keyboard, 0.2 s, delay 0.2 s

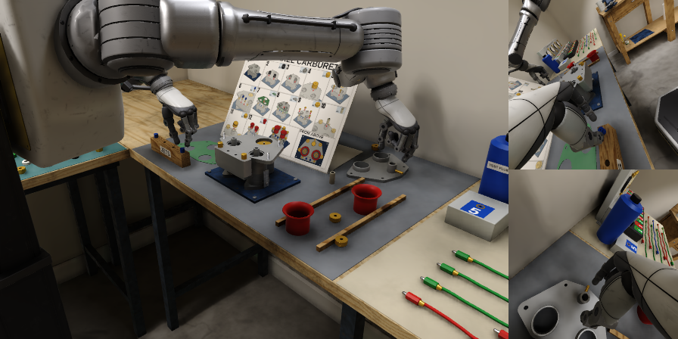R 359 467 1035, -9 98 18, 65 19 -74, 35, tips 13 16 134, 16 86 136, 6 47 80, -11 43 71. L -210 461 1110, 5 100 -4, -82 6 57, 11, tips 15 -31 134, 17 -70 135, 7 -47 80, -11 -44 71. Base. Camera 537, -1 45 89, 100 2 0

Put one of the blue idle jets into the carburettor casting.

L> f6 x1
